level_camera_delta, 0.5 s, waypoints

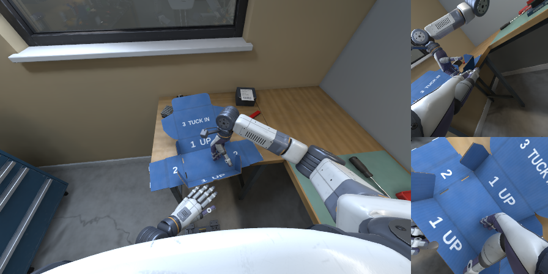R 74 589 325, 28 76 -59, -47 64 61, 96, tips 15 -12 123, 21 106 124, 4 103 126, -12 104 123, -28 101 104. L -26 655 131, 23 94 26, -64 35 -68, 30, tips 56 -104 74, 27 -144 96, 5 -154 102, -18 -144 98, -40 -123 86. Base. Head -7 52. Camera 1502, 0 79 62, 100 0 0

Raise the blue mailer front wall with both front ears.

R500512500495499500500t500501500i500500500m499523494r501525489l499503498 L474487547500510500499t500500500i500500500m499500500r500500500l499501501 B500500500
